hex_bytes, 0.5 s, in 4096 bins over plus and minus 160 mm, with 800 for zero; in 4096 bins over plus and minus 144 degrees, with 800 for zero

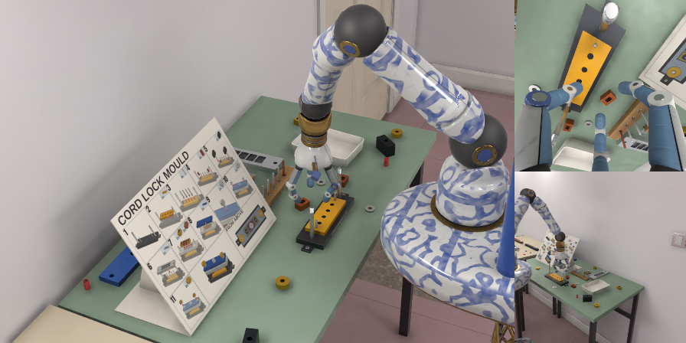R 73 1133 1518, -4 100 2, -87 -5 49, 61, tips 0 -38 147, 34 19 147, -34 20 147. Base. Camera 1209, -3 57 82, 100 5 0

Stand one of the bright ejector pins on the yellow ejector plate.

74DD0775D8147FE7E1D098008978017837C38028857B5802800800800
